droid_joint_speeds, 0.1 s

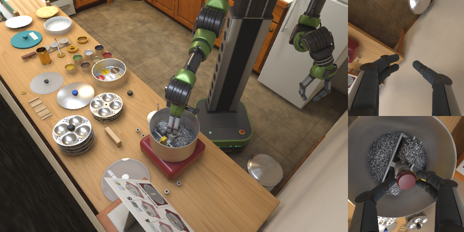R joints 25 55 29 -5 -111 -8, 663 -506 222, 19 -9 -98, 94 -29 21, 44, tips 0 -32 146, 12 30 146, -12 30 147. L joints -26 22 104 -45 -107 -94, 603 57 337, 33 -11 -94, 28 96 -1, 28, tips 0 23 146, 12 -23 147, -12 -22 146. Torso joints 833. Base. Camera 1250 -586 1064, -61 8 -79, 6 100 5

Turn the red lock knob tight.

[-0.16, -0.23, 0.40, -1.09, 0.43, -2.07, 0.64, 0.000, 0.000, 0.000, 0.000, 0.000, 0.000, 0.000, 0.000, 0.000, 0.00, 0.00, 0.00, 0.00, 0.00, 0.00, 0.78, 0.000, 0.000, 0.000, 0.000, 0.000, 0.000, 0.000, 0.000, 0.000, 0.000, 0.000, 0.000, 0.00]
